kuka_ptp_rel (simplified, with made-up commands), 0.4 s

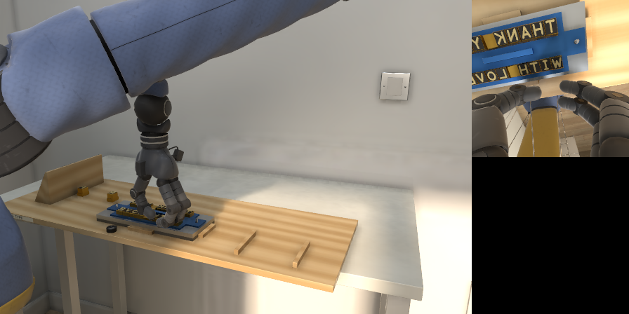R joints 120 39 -120 143 -66 5 -69, 485 -176 59, 1 0 -100, -21 -98 0, 28, tips 0 -26 159, 15 24 160, -15 24 160. Torso joints 628. Base. Camera -232 -723 447, 87 42 -26, 44 -90 1

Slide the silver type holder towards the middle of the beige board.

PTP_REL {A1 0.18, A2 0.45, A3 -0.27, A4 0.42, A5 0.12, A6 0.10, A7 -4.34}
GRIP(27.9)
